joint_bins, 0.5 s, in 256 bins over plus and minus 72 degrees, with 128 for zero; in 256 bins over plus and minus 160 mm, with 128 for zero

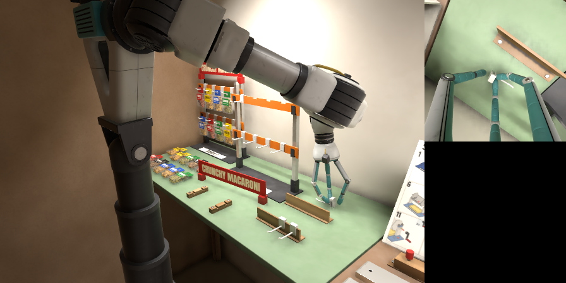R joints 55 34 -73 64 -123 78 119, 584 -242 24, 1 -16 -99, -4 99 -16, 19, tips 0 -31 200, 7 4 200, -7 4 200. Torso joints 527. Base. Camera -286 -738 572, 58 75 -32, 78 -63 -6

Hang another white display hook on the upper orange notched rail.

128 128 128 128 128 128 128 22 128 131 129 128 128 128 128 128 128 128 128 128 128
